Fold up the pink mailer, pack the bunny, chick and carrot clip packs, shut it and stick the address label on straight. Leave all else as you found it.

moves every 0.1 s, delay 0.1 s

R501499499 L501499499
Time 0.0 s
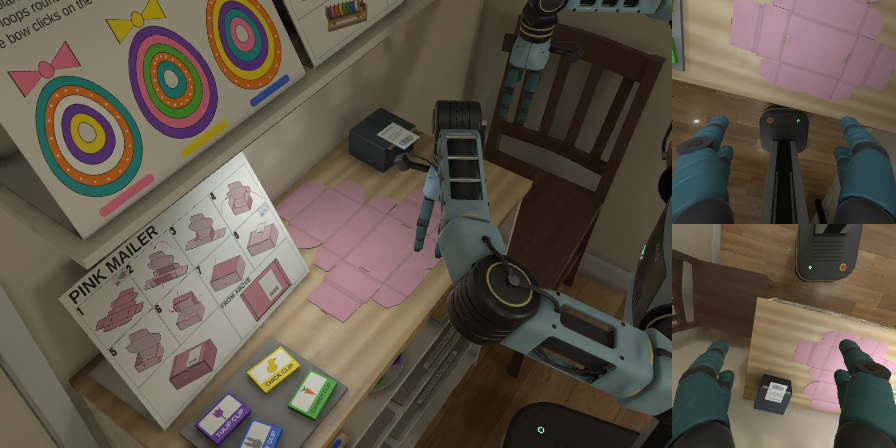C547 R590699521500600500461500408112t519434631i519566631m481566631r481434631e666656525 L545716452500600500539500592112t519566631i519434631m481434631r481566631e550672376

R501497499 L501497498
R501490498e499491500 L501490498e500491501
R501481498e498481500 L500481498e500483500
R501472498e498473499 L500472499e500474501
R501467498e498470498 L501467499e501471502
R501468499e498471499 L501468499e501472502
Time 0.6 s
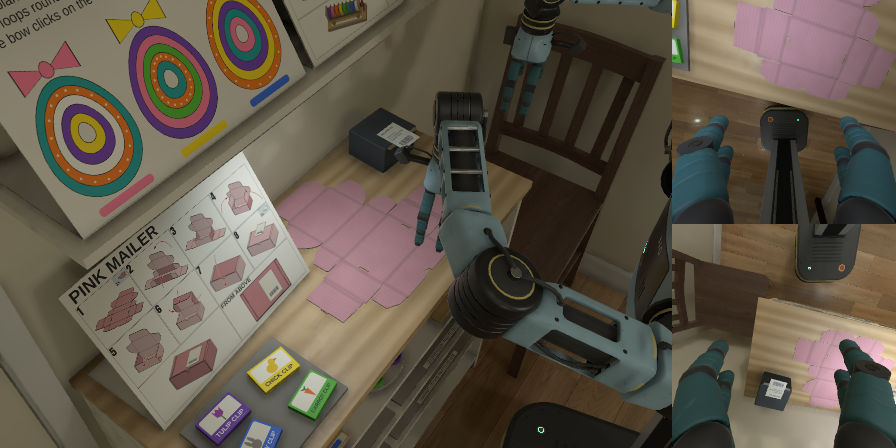C547 R590694521500600500461500408112t519434631i519566631m481566631r481434631e666651525 L545711452500600500539500592112t519566631i519434631m481434631r481566631e550668376

R500470499e498472499 L501471499e500473501
R500473499e498473500 L501474499e500475500
R500478498e499475501 L501479498e499476500
R501486498e499481502 L501486498e499483500
hold
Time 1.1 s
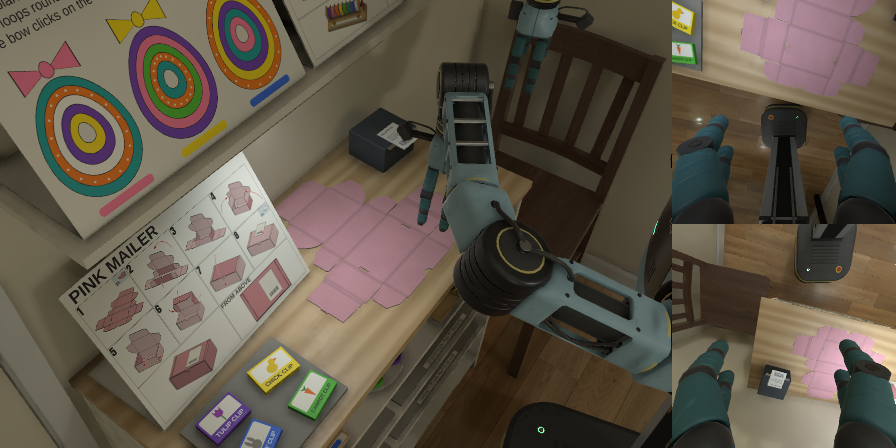C547 R590682521500600500461500408112t519434631i519566631m481566631r481434631e665639524 L545699452500600500539500592112t519566631i519434631m481434631r481566631e550656376

hold
hold
hold
hold
hold
L500502498501499499500
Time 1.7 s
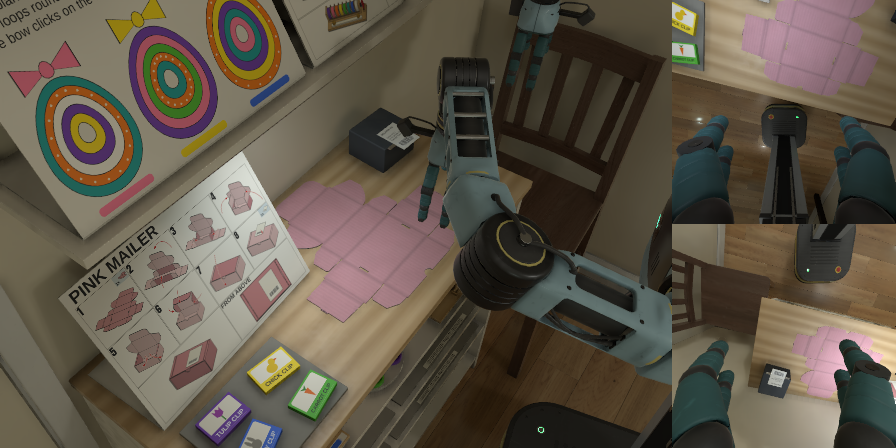C547 R590680521500600500461500408112t519434631i519566631m481566631r481434631e666637525 L545697452500600500539500592112t519566631i519434631m481434631r481566631e550654376

L500509496504495496500
L499520492507488492500e489524482
L499533487511479486500e485538467
L500544480514470480500e485551452
L502553473516462475500e490561438
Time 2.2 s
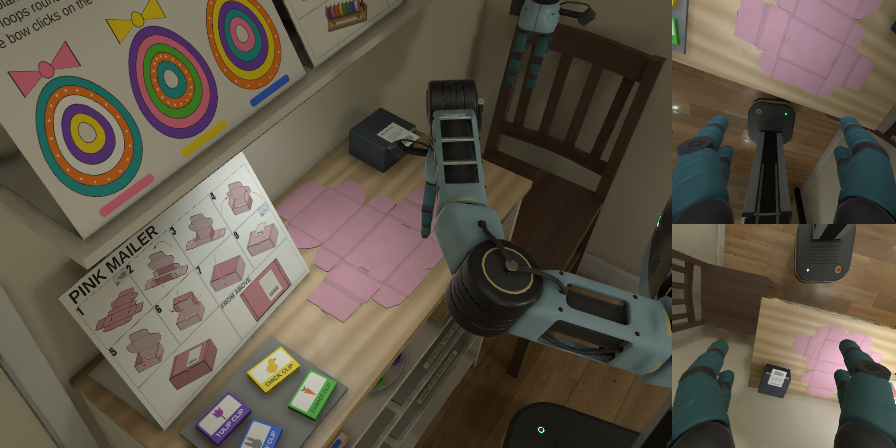C547 R590680521500600500461500408112t519434631i519566631m481566631r481434631e666637525 L545705450510599509524489596112t519566631i519434631m481434631r481566631e547660371

L506556465516455472500e500569428
L510556458513449470500e513567419
L514552451510447470500e527558416
L517547448506448470500e538544418
R501499499 L521540448502452473500e544528425
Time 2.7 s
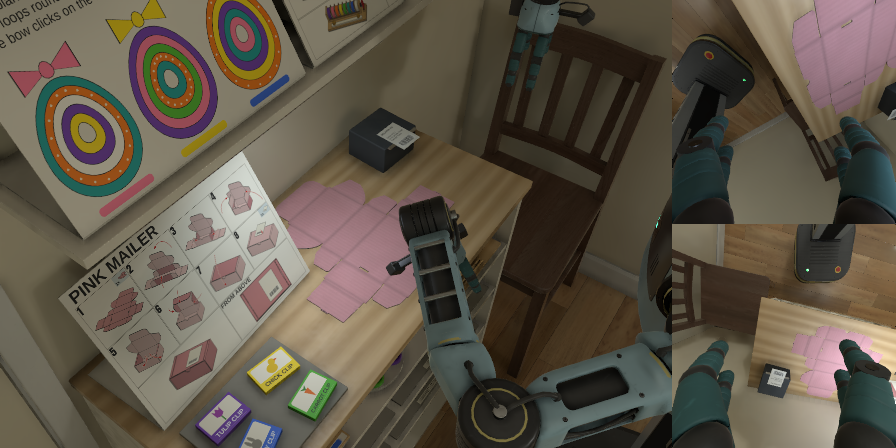C547 R590680520500600500461500408112t519434631i519566631m481566631r481434631e666637525 L548725437529587541458474587112t519566631i519434631m481434631r481566631e547686340

L522532452499458476500e544513436
L522524460498466480500e539502450
L519516469498475485500e531497464
L514509480498484490500
hold
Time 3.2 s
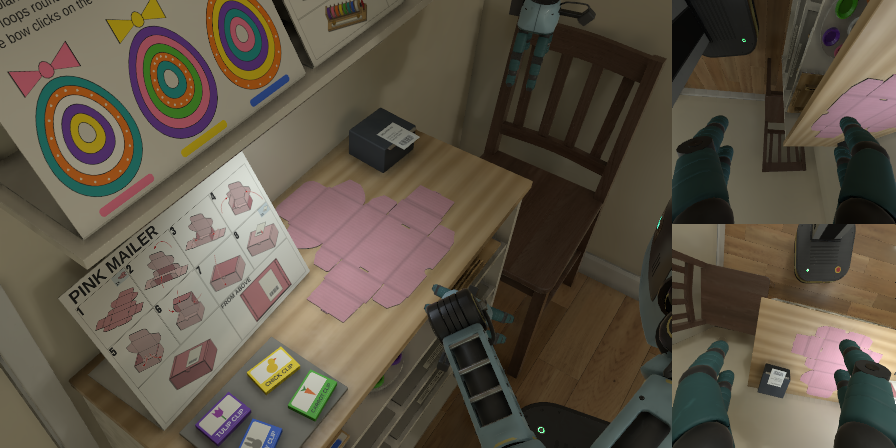C547 R590680520500600500461500408112t519434631i519566631m481566631r481434631e665637525 L557739418525577559410497543112t519566631i519434631m481434631r481566631e565692314

hold
L501500499
hold
hold
hold
hold
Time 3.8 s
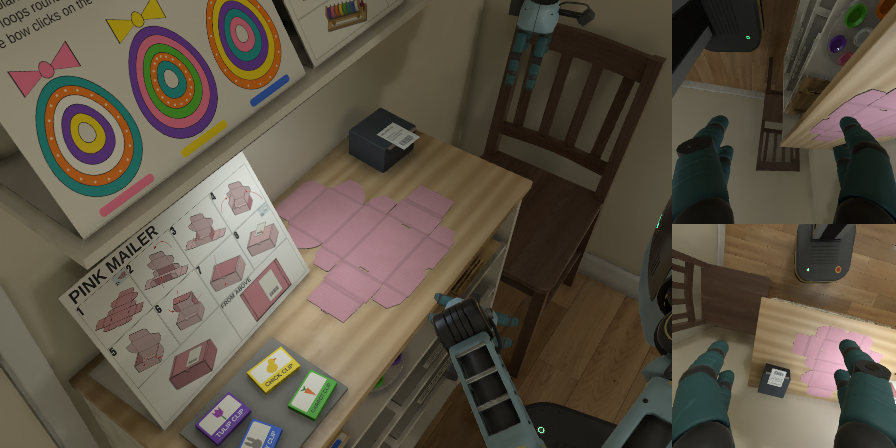C547 R590680520500600500461500408112t519434631i519566631m481566631r481434631e665637525 L558740416525576559408500539112t519566631i519434631m481434631r481566631e567691311

hold
L501499499
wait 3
Lt500501500i500499500m500499500r500501500
Lt500508496i500492496m500492496r500508496
Lt500518490i500482490m500482490r500518490
Lt500524485i500476485m500476485r500524485
Lt500520486i500479485m500479485r500521485
hold
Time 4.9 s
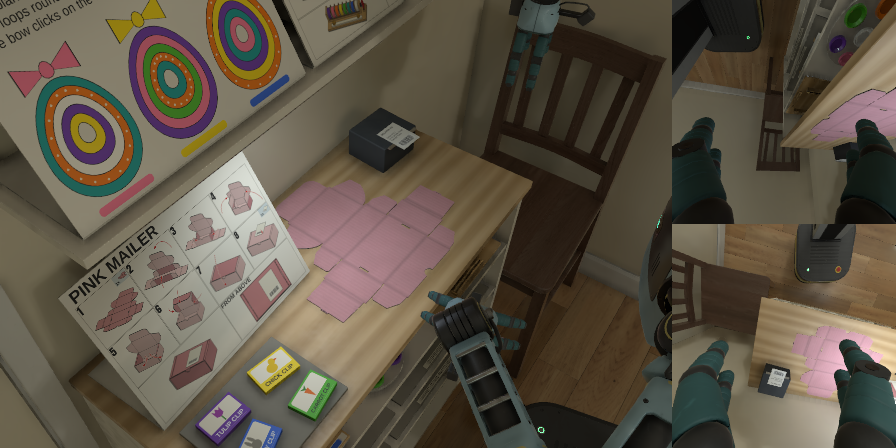C547 R590680520500600500461500408112t519434631i519566631m481566631r481434631e665637525 L558740416525576559408500539112t519584622i519418623m481418623r481582623e567691311

hold
hold
hold
hold
R500500503502501502500
R497502508506503506500e506498498
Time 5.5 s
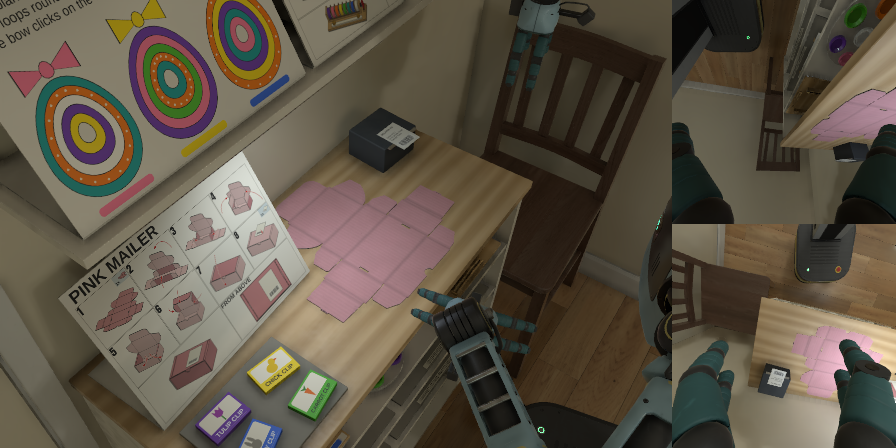C547 R590680520500600500461500408112t519434631i519566631m481566631r481434631e665637525 L558740416525576559408500539112t519595613i519406613m481406613r481594613e567691311

R493503516512505511500e511496496
R490503523516506516500e517495493
R487500530520507522500e523495491
R484497535521506527500e530497490
R483493536521504532500e535499489
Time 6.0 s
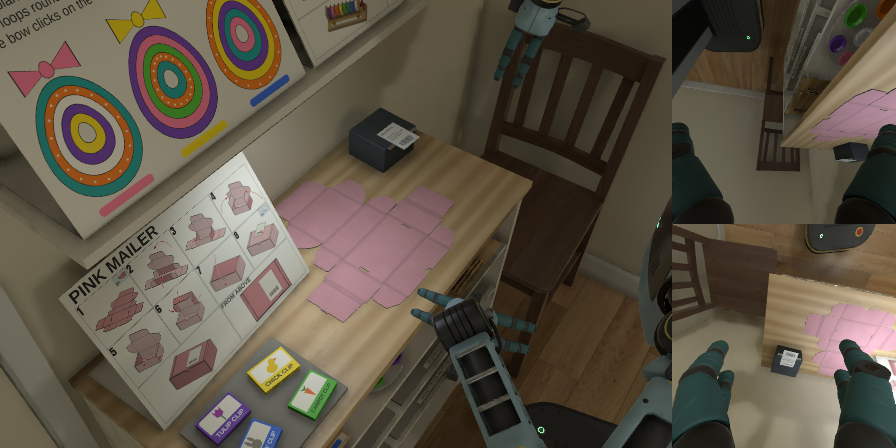C547 R586681528485597516454508411112t519434631i519566631m481566631r481434631e671636523 L558740416525576559408500539112t519595613i519406613m481406613r481594613e567691311

R483490534518501536500e540503488
R485487530514497539500e543507487
R487485522510494541500e544513487
R491484511506490541500e544518487
R495485499502486541500e542524488 L501500500
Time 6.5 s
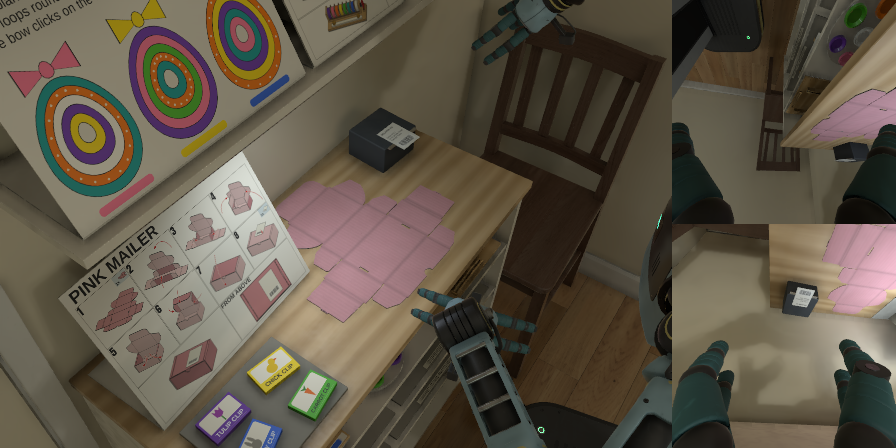C547 R578677543441571537450504414112t519434631i519566631m481566631r481434631e687637518 L558739416525576559408500539112t519595613i519406613m481406613r481594613e567691311

R498490489500482538500
R501500483501479533500
R503514482503478527500
R505528484506479521500
R507538487508481516500e505528509
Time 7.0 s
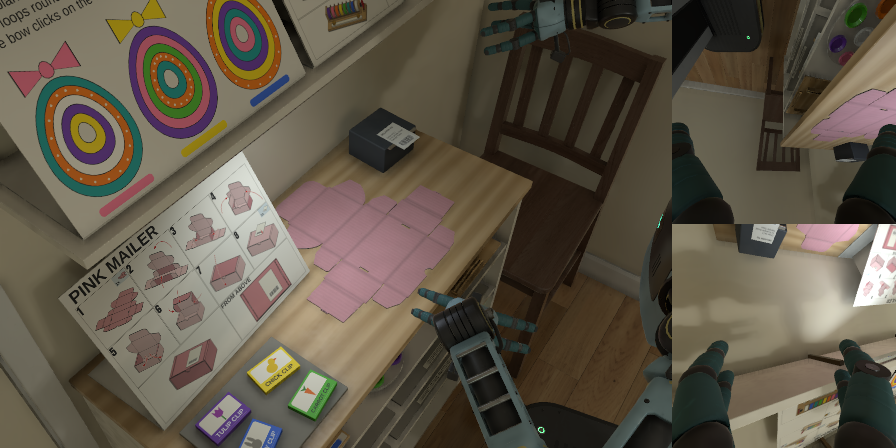C547 R575674539406530519476486404112t519434631i519566631m481566631r481434631e701648515 L558740416525576559408500539112t519595613i519406613m481406613r481594613e567691311

R508544488510485512500e501522510
R510544490510488509500e497517509
R510539490509491507500e497513508
R509531490507494505500e497510506
R508523491505496504500e498507504
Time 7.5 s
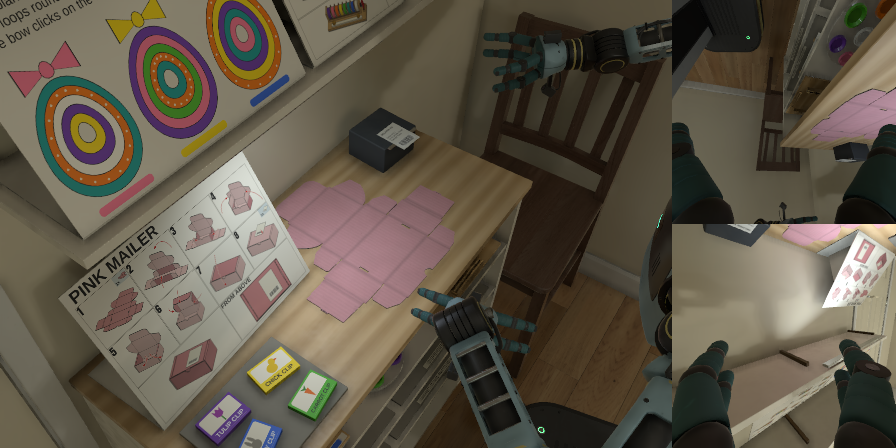C547 R578690534400510500500497400112t519434631i519566631m481566631r481434631e703658518 L558740416525577559408500539112t519595613i519406613m481406613r481594613e567691311

R505513494
R503506497502499501500
hold
hold
hold
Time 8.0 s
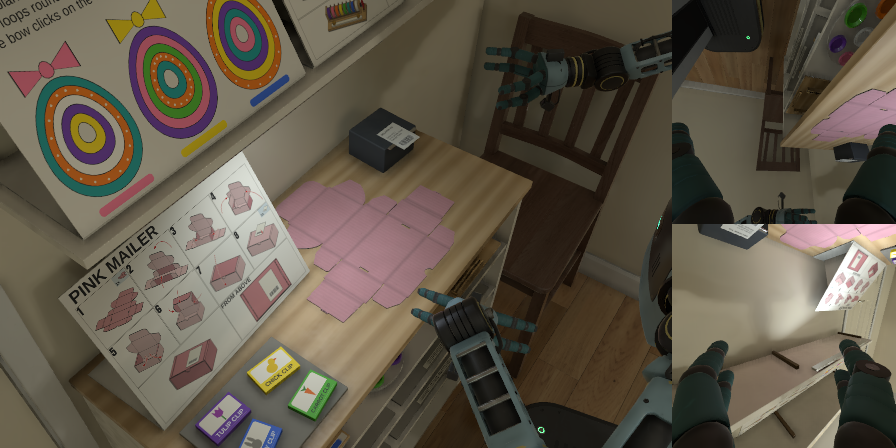C547 R580697532400506497503502400112t519434631i519566631m481566631r481434631e702660519 L558740416525577559408500539112t519595613i519406613m481406613r481594613e567692311

hold
hold
R501499499
R502499498
hold
hold
R501499499
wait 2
R500499499500499500500
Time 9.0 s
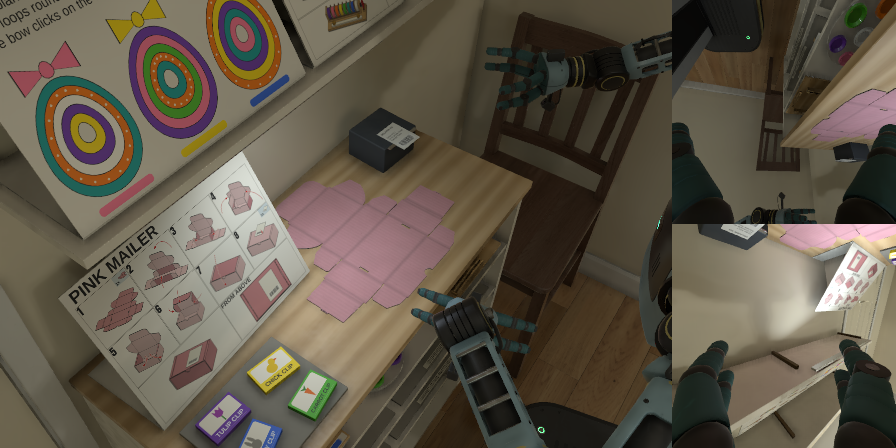C547 R580696532400507497503502400112t519434631i519566631m481566631r481434631e703659519 L558740416525577559408500539112t519595613i519406613m481406613r481594613e567692311

R498498498500498501500
R494496495500496503500
R487494490500492506500e491513512
R481492484500487509500e486520517
R475490477500482511500e478526522
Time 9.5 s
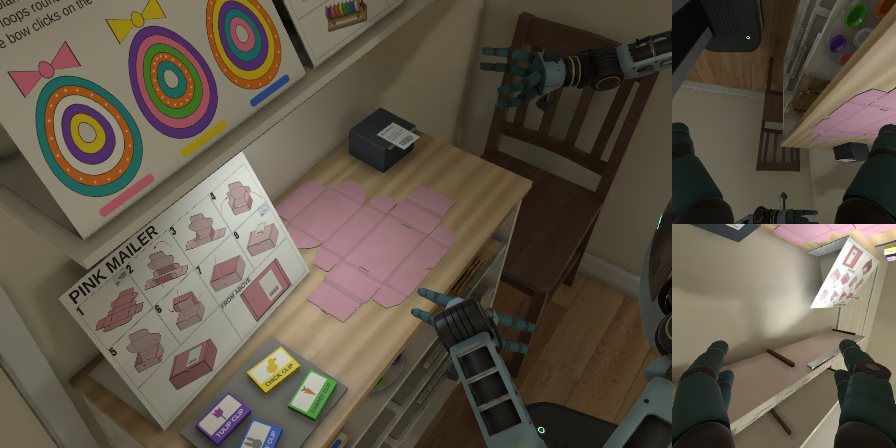C547 R577695530400502491510502400112t519434631i519566631m481566631r481434631e701661521 L558740416525576559408500539112t519595613i519406613m481406613r481594613e567691311

R471491468500476512500e468529526
R468494458501471511500e461532527
R468499447502465509500
R469507438504461506500
R470516430507457501500e432537521
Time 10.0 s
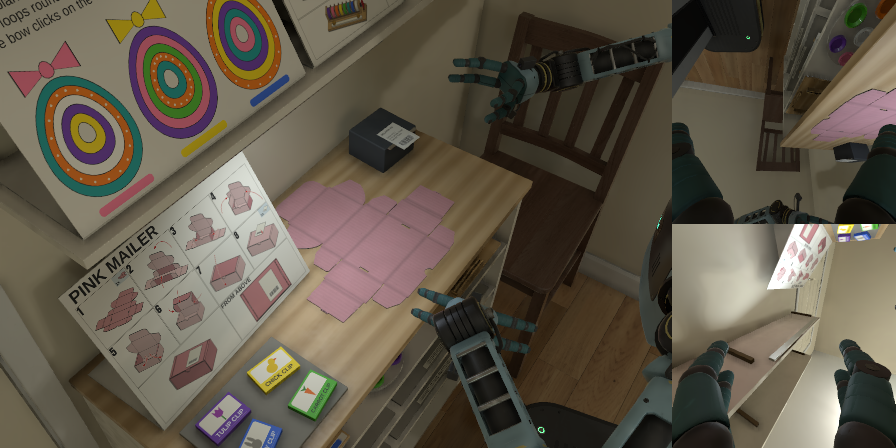C547 R565692513413488453547507412112t519434631i519566631m481566631r481434631e687673531 L558740416525577559408500539112t519595613i519406613m481406613r481594613e567691311

R473528425511455496500e423534514
R474539423517455489500e416529506
R476551425524457483500e412527496
R476558432531462478500e410521486
R475563441538468475500e411512477
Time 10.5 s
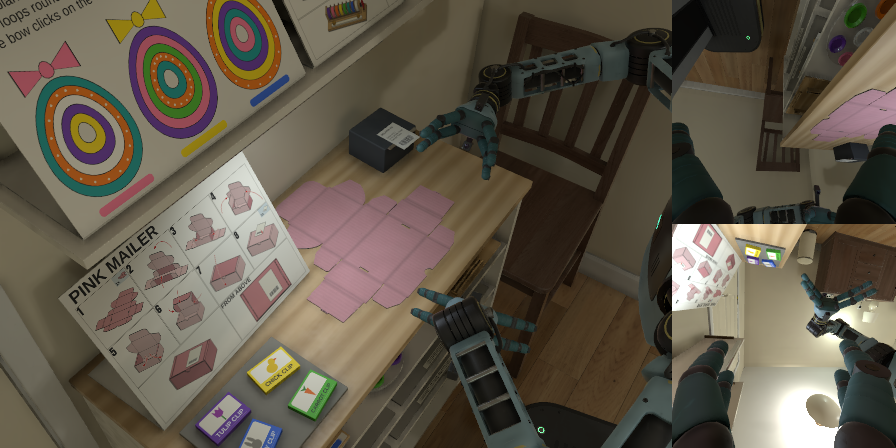C547 R554707482460509409591511461112t519434631i519566631m481566631r481434631e655688537 L558740416525577559408500539112t519595613i519406613m481406613r481594613e567691311

R473563453544476474500e413505468
R470559465549485475500e418500460
R467549476552494478500e426495454
R465538485552501482500e435490450
R465526492551507487500e444488448
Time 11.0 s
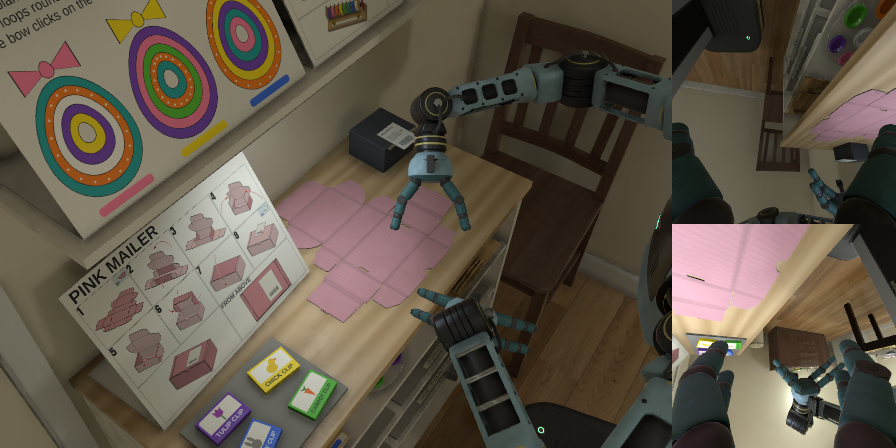C547 R542734465501571429599489490112t519434631i519566631m481566631r481434631e619691524 L558740416525577559408500539112t519595613i519406613m481406613r481594613e567691311

R467514497547511492500e453487449
R470504499543513497500e462486452
R474496500536513501500e471488458
R480493500530511503500e478490464
R486492500522509503500e485493472
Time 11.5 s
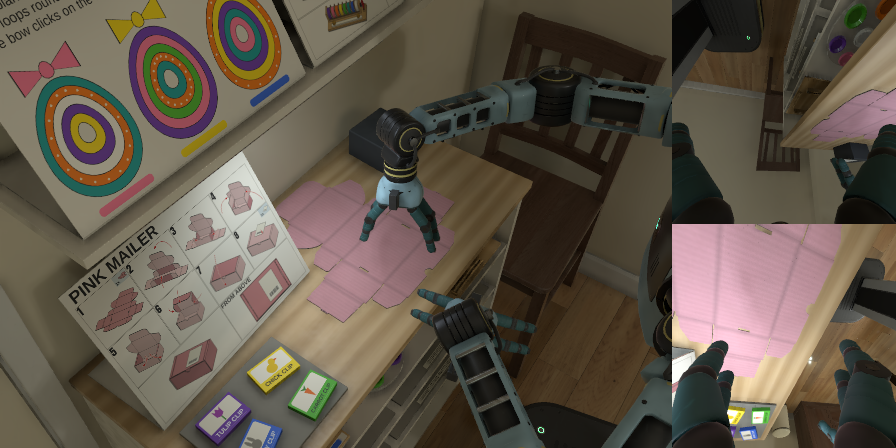C547 R529739465504598483594491467112t519434631i519566631m481566631r481434631e600686503 L558740416525576559408500539112t519595613i519406613m481406613r481594613e567691311

R492494500515506503500e491497481
R496496501e494498489
hold
hold
hold
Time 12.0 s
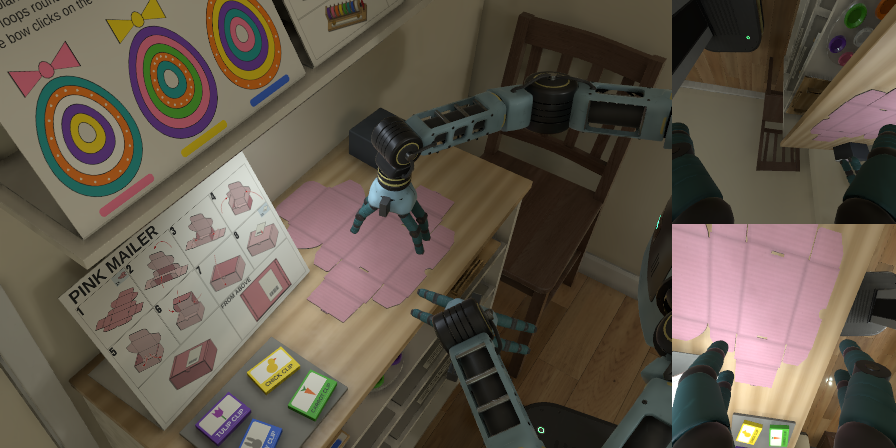C547 R525737465500600500592500460112t519434631i519566631m481566631r481434631e596684496 L558740416525576559408500539112t519595613i519406613m481406613r481594613e567691311

hold
hold
R502499501
R503499502
hold
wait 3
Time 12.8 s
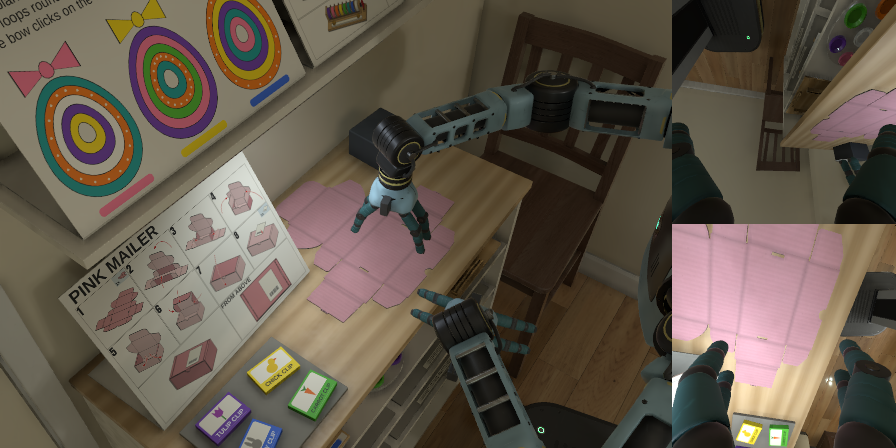C547 R525737466500600500592500460112t519434631i519566631m481566631r481434631e596684496 L558740416525576559408500539112t519595613i519406613m481406613r481594613e567691311

Rt500499500i500501500m500501500r500499500
Rt500493497i500508497m500508497r500493497
Rt500483491i500517491m500517491r500483491
Rt500477485i500524485m500524485r500476485
Rt500480485i500521484m500521484r500478484
Rt500488490
hold
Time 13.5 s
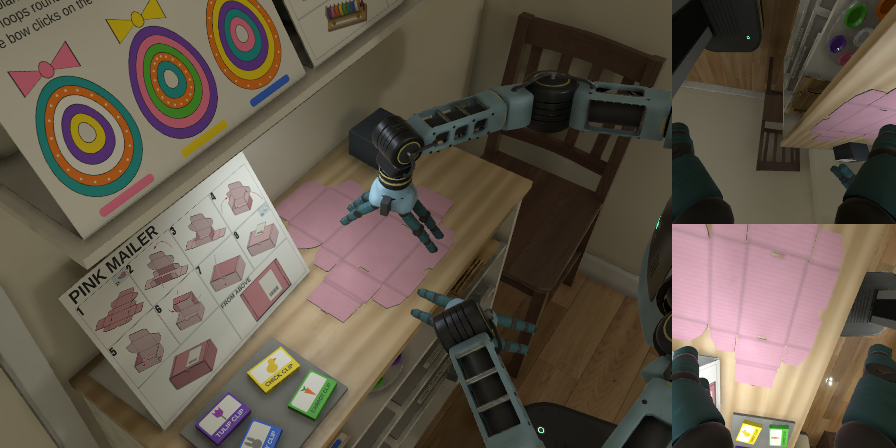C547 R525737466500600500592500460112t519409615i519591617m481591617r481410617e596684496 L558740416525576559408500539112t519595613i519406613m481406613r481594613e567691311

hold
hold
B502501497
B507505485
B516511467
B525516450
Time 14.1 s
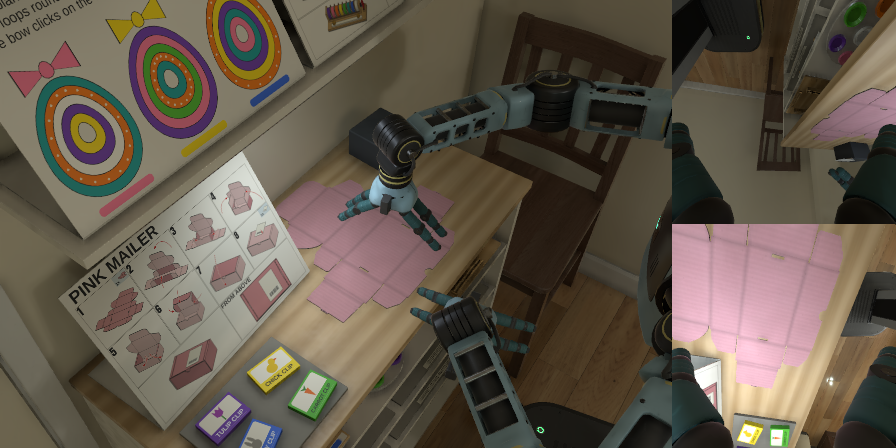C547 R526737467500600500591500459112t519407614i519594613m481594613r481406613e596684497 L557739417526576559409500541112t519595613i519406613m481406613r481594613e565691312

B531519441
B531520440
B527517448
B519512462
B509506481
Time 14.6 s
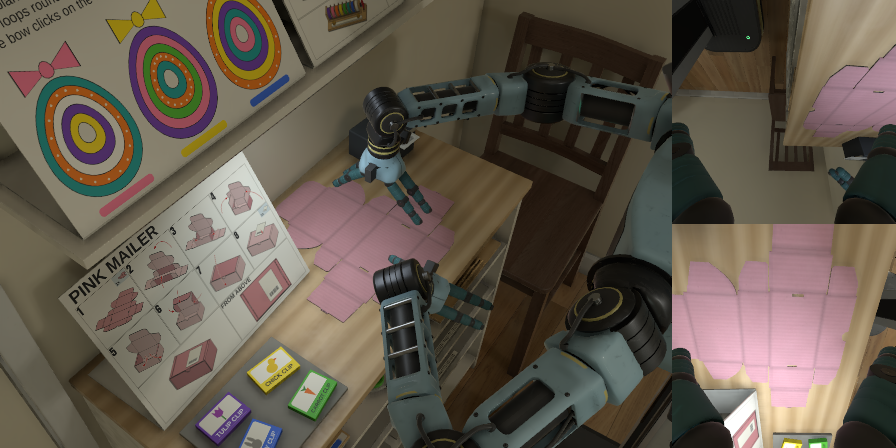C547 R521738489501600500581499442112t519407614i519594613m481594613r481406613e597684504 L543740433537576553418500557112t519595613i519406613m481406613r481594613e531691328

R505498499
hold
hold
hold
hold
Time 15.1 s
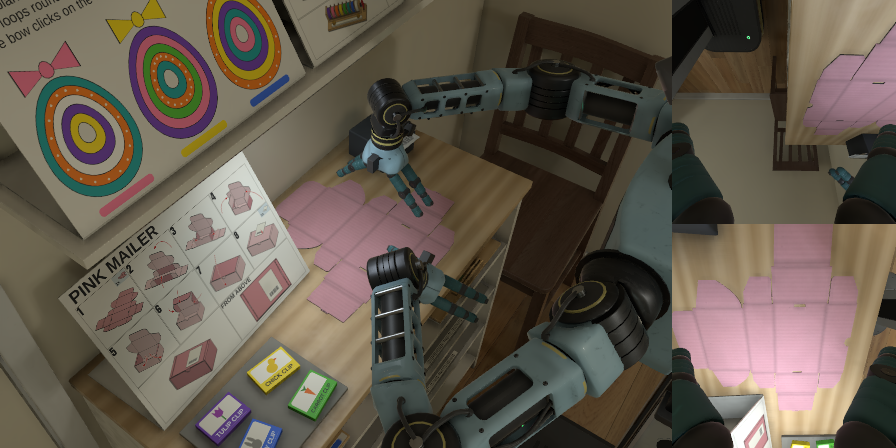C547 R523737492500600500579500439112t519407614i519594613m481594613r481406613e598684505 L543739436539576552420500560112t519595613i519406613m481406613r481594613e526691331

hold
hold
hold
hold
hold
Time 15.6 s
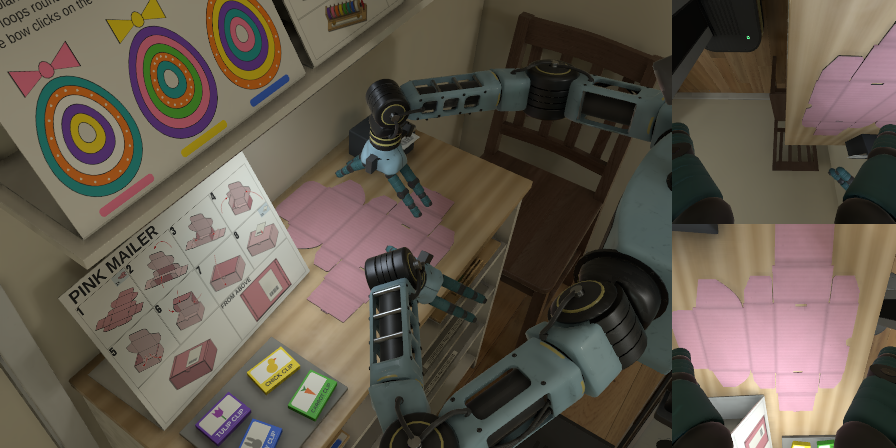C547 R522737492500600500579500439112t519407614i519594613m481594613r481406613e598684505 L542740436539576552420500560112t519595613i519406613m481406613r481594613e526691332

R498514503t500501500r500501500 L501510500506501507500t500495504i500505504m500505504r500495504
R495528505t500503502i500496503m500496503r500504503 L501521499511501513500t500486509i500513509m500513509r500487509
R493539507t500500499i500498501m500498501r500501500 L502529498516502518500i500513509m500513509r500487509
R493542507t500497498r500498499 L501530497517502520500t500489507i500512508m500512508r500488508
R493543507501501501500r500497498 L502529497518502521500t500489507i500511507m500511507r500489507
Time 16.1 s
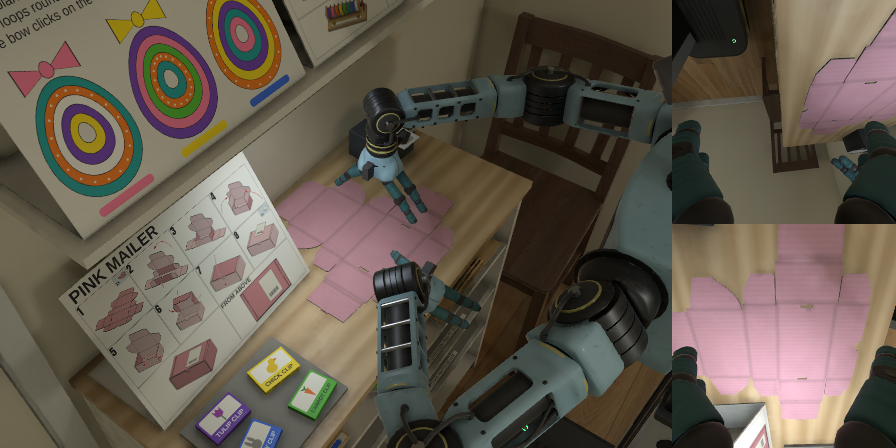C547 R521745493501600499580499439112t519411617i519592615m481592615r481410617e597687502 L542745436531575559422485560112t519583621i519415620m481415620r481585620e528691328

R493544506 L503527496518502521500t500487508i500509505m500509505r500491505
R495544505 L504525496518502521500t500486506i500515507m500514507r500485507
R497542503 L505522495518502520500t500487503i500514505m500514505r500486505
R500531502 L506518495516502518500t500490502m500511504
R500518501 L508514495514502515500t500487501i500511502m500510502r500489502
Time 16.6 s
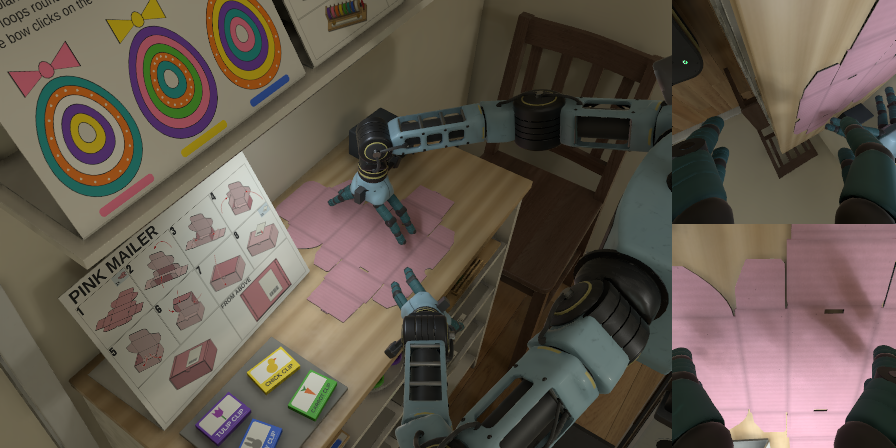C547 R518763496501600500579499439112t519407614i519591616m481591616r481408615e593694493 L541756435512564576434448554112t519564630i519433629m481432629r481567629e533691323

R501509500 L509511496512502513500t500487500i500514501m500514501r500486501
R502505500 L509510496511502512500t500489499i500513500m500512500r500487500
R502504500 L509509495511502513500t500489500i500512500m500511500r500488500
R502504500 L507510493511501513500t500488500i500511500m500511500r500489500
L508511491512501515500t500487500i500512500m500512500r500488500
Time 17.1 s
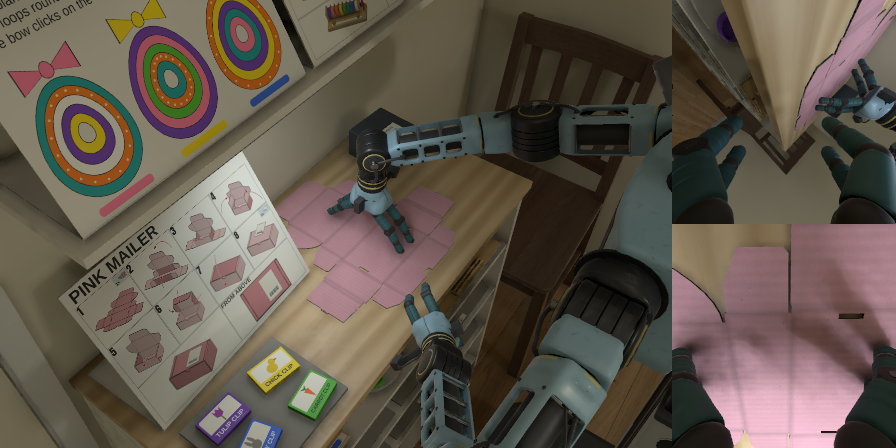C547 R517769496500600500579500439112t519407614i519591616m481591616r481408615e592696490 L544761434504549587448427544079t519545631i519451631m481450631r481549631e541698318

R502502500500500500500 L510511489514501517500t500488500i500512500m500511500r500488500
R501502500i500502498m500502498 L510509490512500515500t500488500i500512500m500511500r500488500
Ri500503498m500503498 L507505493508500509500t500495500i500512500m500512500r500488500
L504502498t500495500i500511500m500512500r500489500
Ri500502498m500502498 L501501500501500501500i500505500m500505500r500495500
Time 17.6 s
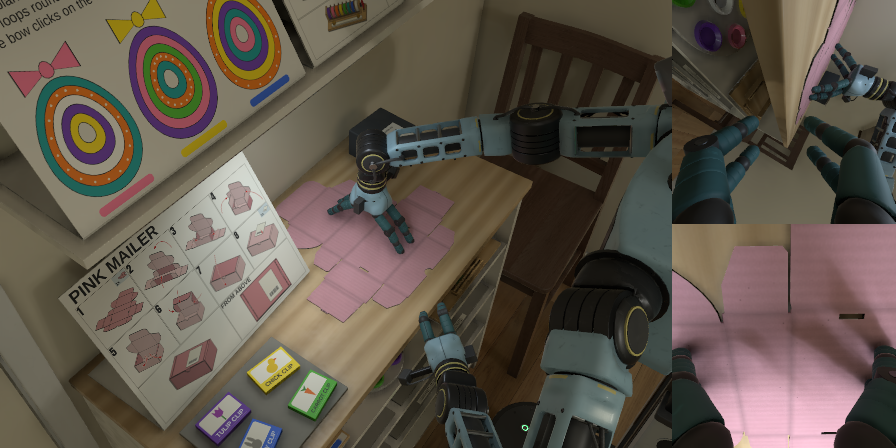C547 R517769496500600500579499439112t519407614i519592615m481592615r481407614e591696487 L547765430496534594465411530044t519527631i519468631m481466631r481532631e557707313

Rt500502501i500495504m500495504r500504503 L501500501i500504500m500506500r500496500
Rt500506505i500487510m500487510r500511509 Lt500496500i500506499m500506499r500494499
Rt500512509i500478515m500478515r500519514 Lt500499500i500501500m500502500r500499500
R503503500t500510507i500483511m500483511r500516511 Lt500501500i500501500m500501500r500499500
R502506500t500505504i500491507m500490507r500509507 Li500499500r500501500
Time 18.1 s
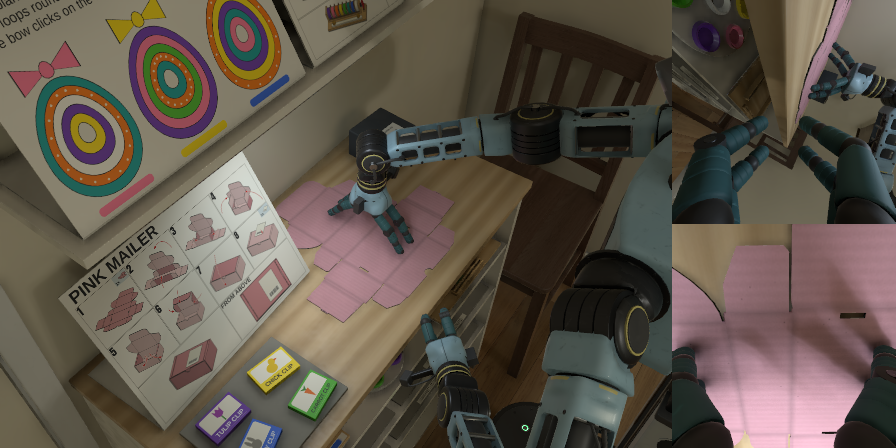C547 R517769496500600500579500439112t519411617i519589617m481589617r481411617e591696488 L547765430496533594466411530031t519523631i519476631m481475631r481524631e558708313

Rt500500501i500496503m500496503r500504503
Rt500499499i500499501m500499501r500501501
R502508501t500498498i500500499m500501500r500500499
Ri500501499m500501499r500499499
Rt500497498i500501499m500501499r500499499
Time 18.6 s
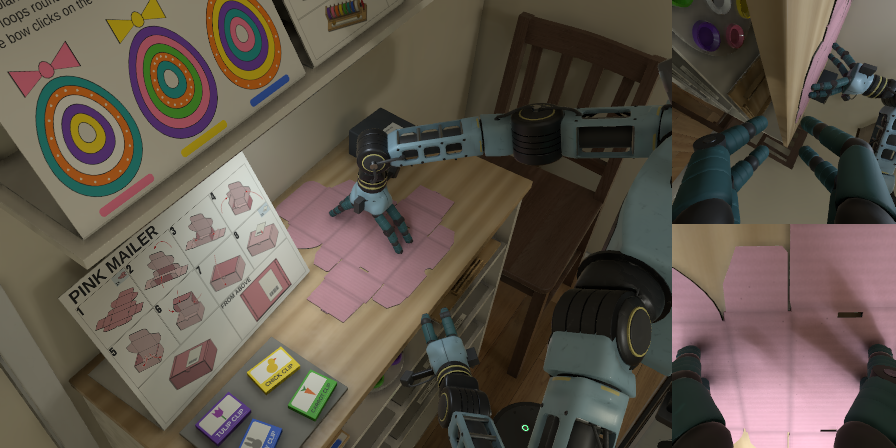C547 R517769496500600500579500439112t519412618i519588618m481588618r481412619e591696487 L548765430496533594466411530034t519525631i519475631m481475631r481525631e558708313

Rt500498498i500502499m500501499r500498498
Rm500501499
Rt500499499m500502499
R507505496i500501499r500499499 L505501497504500504500
R517504490m500501499r500499499 L511505492509501511500
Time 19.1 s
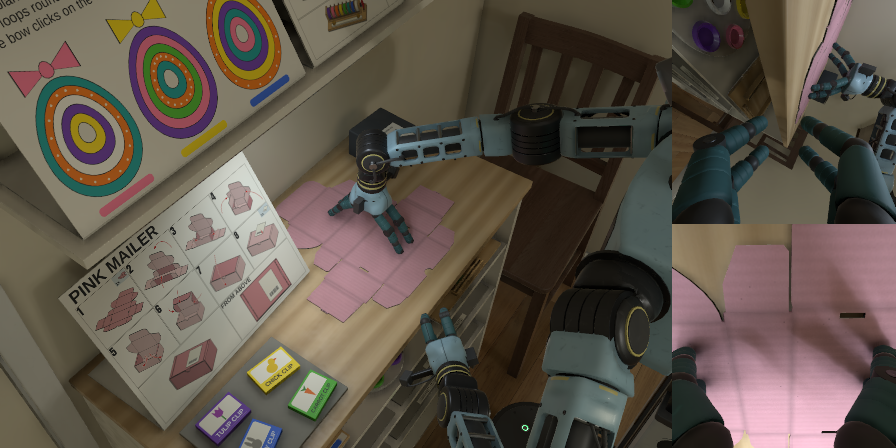C547 R517769496500600500579500439112t519410616i519591616m481590616r481410616e591696487 L547765430496533594466411530034t519525631i519475631m481475631r481525631e558708313

R526503485 L517508487514502516500
R533503482500499500500 L521508484517502519500
R534503481 L523508482518502520500
R534503480 L523507481518502520500
R533503480499499500500 L518506484514502516500
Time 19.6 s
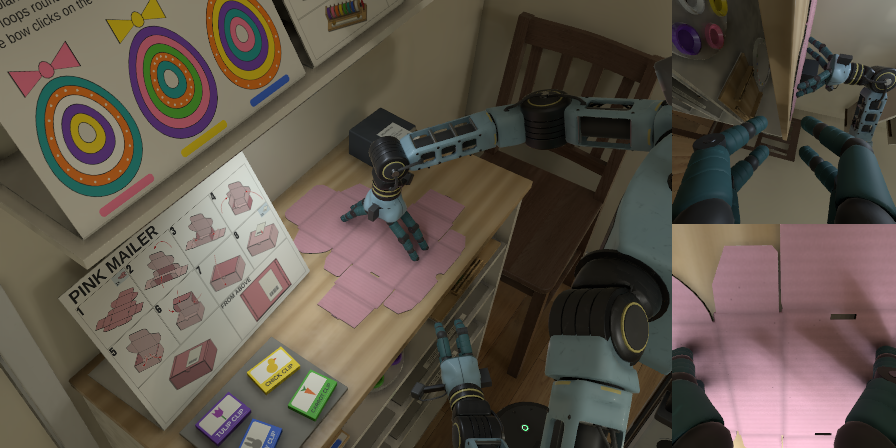C547 R526769491500600501579501439112t519408615i519592615m481592614r481409616e600698502 L553767425493514599486402513034t519525631i519475631m481475631r481525631e566711312

R533503480 L511503491
R533503481r500499499
R533503481500499499500 L502500500501500501500
R526503485
R517503491 L501500500
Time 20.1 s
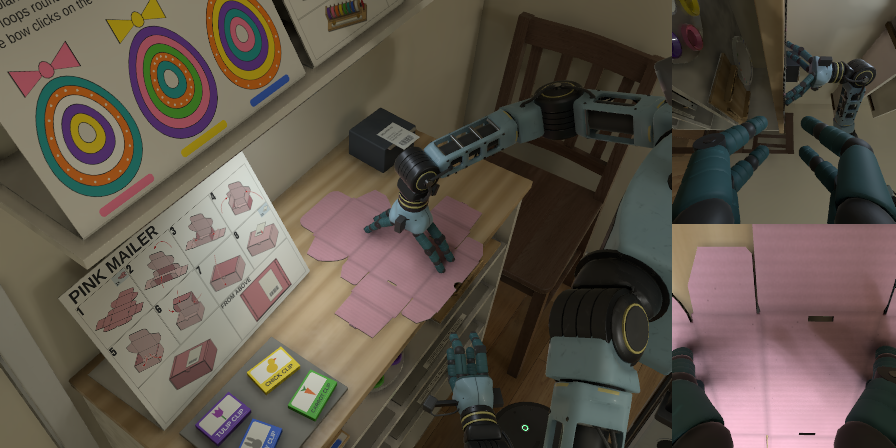C547 R538769482499600500580500440112t519408615i519592615m481592615r481409615e608700511 L558768421494500600500400500034t519525631i519475631m481475631r481525631e567713313

hold
hold
hold
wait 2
L502500501
L502500502
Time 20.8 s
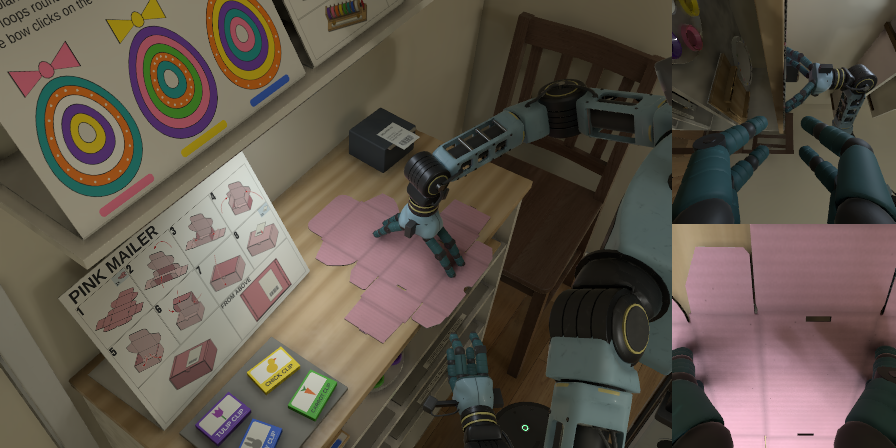C547 R542769480500600500580500440112t519408615i519592615m481592615r481409615e610700512 L558768421494500600500400500034t519525631i519475631m481475631r481525631e567714313

hold
hold
hold
R503502499499499498500
R505500498498499497500
R509500495
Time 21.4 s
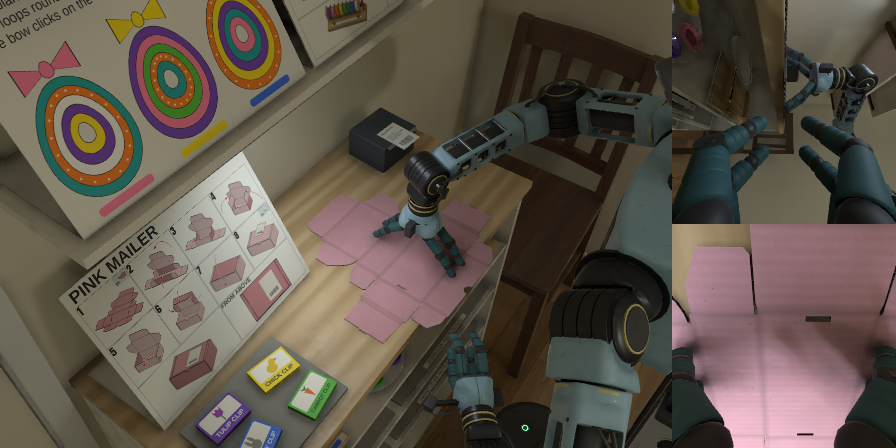C547 R542769480501600500580499440112t519408615i519592615m481592615r481408615e610700512 L558769421494500600500400500034t519525631i519475631m481475631r481525631e568714313

R513501492498500498500
R517502489
R518502489
R514502492
hold
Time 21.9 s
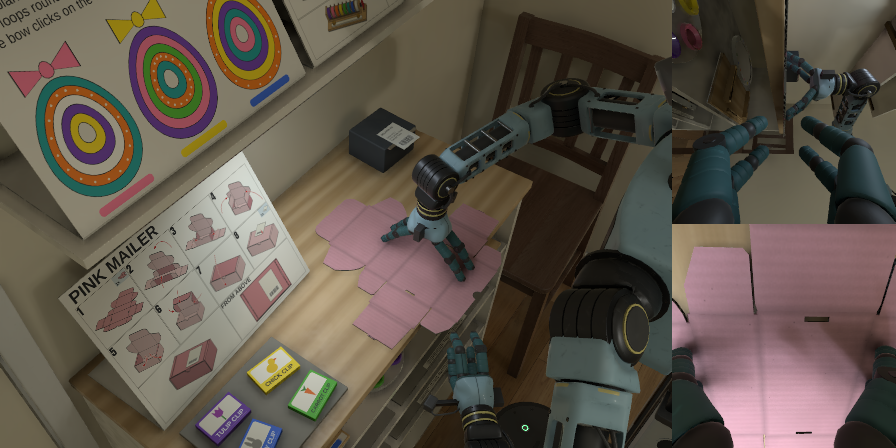C547 R547769476501600498580498440112t519408615i519592615m481592615r481408615e612701513 L558769421494500600500400500034t519525631i519475631m481475631r481525631e568714313

R504502498
hold
hold
L500499511t500496499i500505499m500506499r500495499e493505505
L500500522500501500500t500488496i500519494m500519494r500481494e490511510
L499500530t500495500i500505500m500505500r500495500e488515515
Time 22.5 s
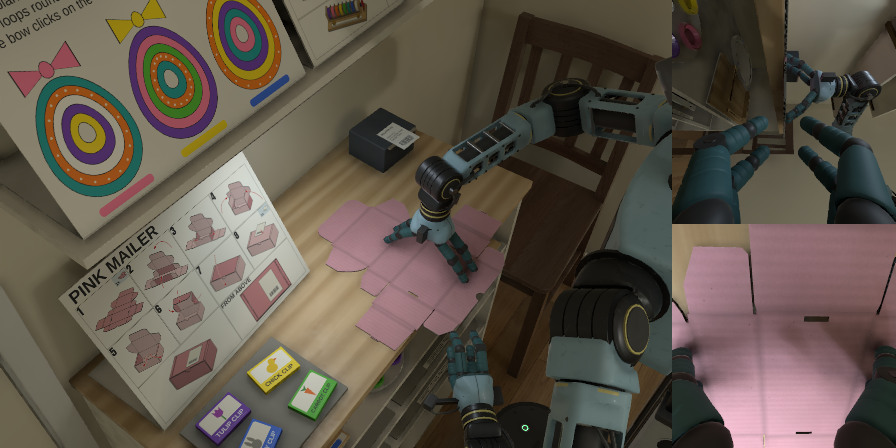C547 R548769476501600498580498440112t519408615i519592615m481592615r481408615e612701514 L558768423494500600500400500029t519523631i519478631m481478631r481522631e567714314

L499500532t500498501i500502501m500502501r500498501e489516517
L499500532t500500502i500499502m500499502r500501502e489516517
L500500531t500497501i500501501r500499501e490515517
L500500522t500492497i500511496m500512495r500489496
Lt500498500i500501500m500500501r500499500
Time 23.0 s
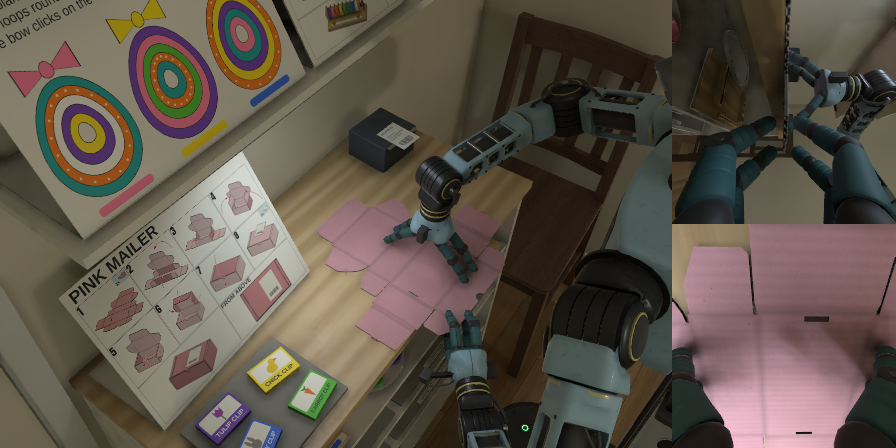C547 R548769476501600498580498440112t519408615i519592615m481592615r481408615e612701514 L557769436494499600500400499015t519516631i519485630m481485631r481515630e563721321

Lt500492497i500512495m500512495r500488495
Lt500499501i500500502m500500502r500500502
Lt500498501m500501502
Lt500499502i500494503m500494502r500506502
Lt500497501r500505501
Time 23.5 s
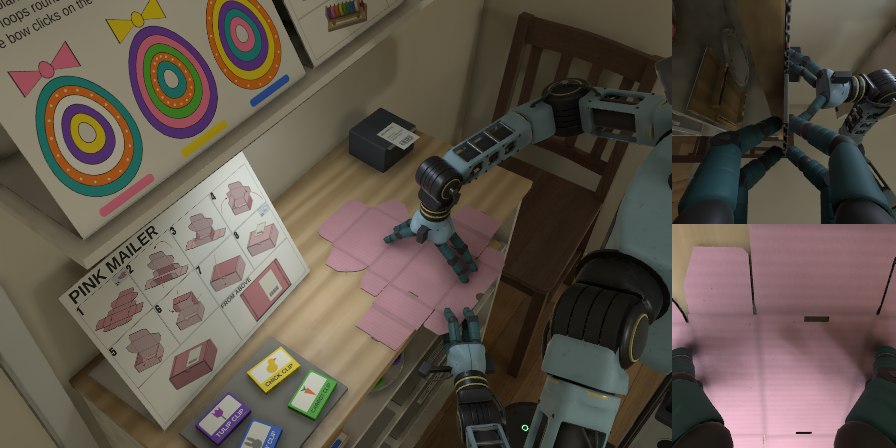C547 R548769476501600498580498440112t519408615i519592615m481592615r481408615e613701514 L557769438495500600500400500005t519511630i519490630m481491630r481510630e562722322

Lt500496501
Lt500498499i500503499m500503499r500497499
Lt500487493i500522490m500522490r500478490
Lt500477485i500536476m500536477r500464477
Lt500472480i500538469m500538469r500463470
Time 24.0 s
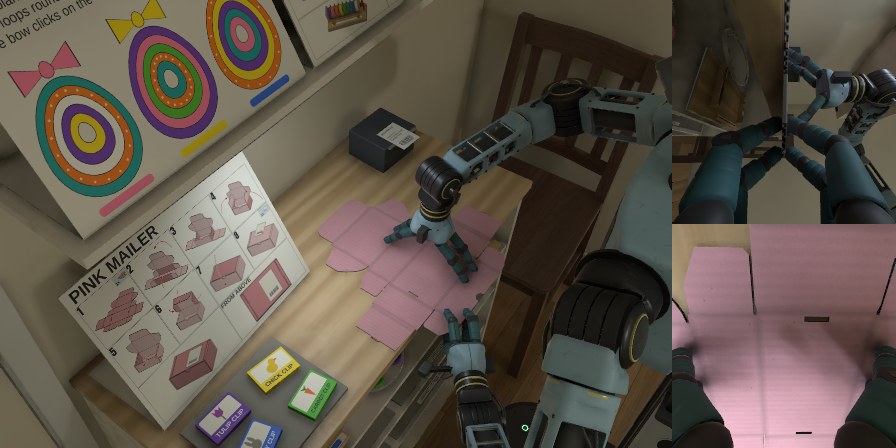C547 R548769476501600498580498440112t519408615i519592615m481592615r481408615e613701514 L557768438495500600500400500000t519507630i519493629m481493629r481507628e562722322

Li500536470r500465472
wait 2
R503484501t500509506i500487509m500487509r500512508
R503467503498500499500t500518512i500471516m500471516r500528516
R505454512495500502500t500529515i500453518m500453518r500545519
R506452521493500505500t500531511i500449510m500449510r500550511
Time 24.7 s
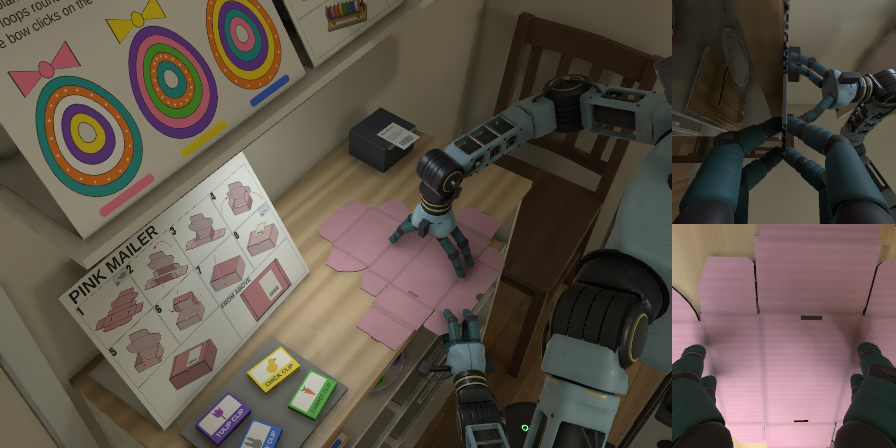C547 R548765476502600498580497441112t519417621i519580623m481580623r481419622e613699515 L557768438495500600500400500000t519506629i519494629m481493629r481506628e562722322

R509456530490501508500t500495497i500513493m500513493r500489494
R510459536488501510500t500495500i500518496m500518496r500484496 L501499500500500501500
R511461539487501510500t500487495i500528492m500528492r500474492 L501496500504500505500
R511462540487500510500t500504503i500504500m500504500r500497500 L501492500508500511500e495503504
R510463539487501510500t500501500i500503499m500503499r500497499 L501491500511500515500e493505508
